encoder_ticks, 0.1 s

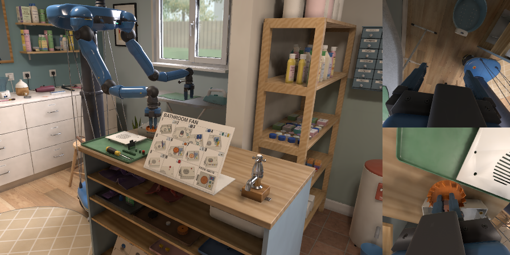R joints -6 22 74 0 -96 73, 567 -163 87, 0 0 -100, -92 -39 0, 17. L joints 53 26 73 0 -100 -53, 392 625 121, 0 0 -100, 0 -100 0, 94. Torso joints 833. Base. Camera 1593 -1594 639, -45 84 -30, 88 47 2
1978,2297,2892,2047,957,2881,17,2647,2349,2880,2048,915,1449,94,833,0,0,2048

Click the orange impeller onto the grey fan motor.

1911,2253,2958,2050,934,2940,0,2648,2348,2881,2048,915,1449,94,833,0,0,2048
